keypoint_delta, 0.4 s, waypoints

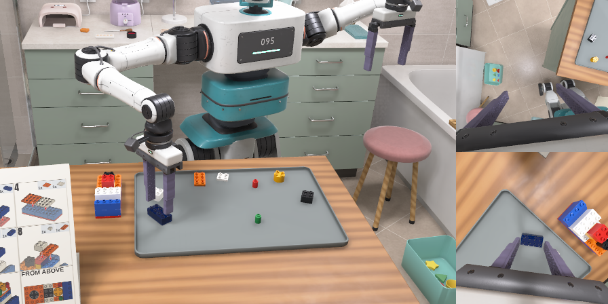R -136 786 1170, 0 100 0, -67 0 74, 64. L 501 541 1601, 0 100 0, -87 0 -49, 128. Base. Camera 838, 2 48 88, 100 -5 0

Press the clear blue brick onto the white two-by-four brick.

R501512500 L500500500
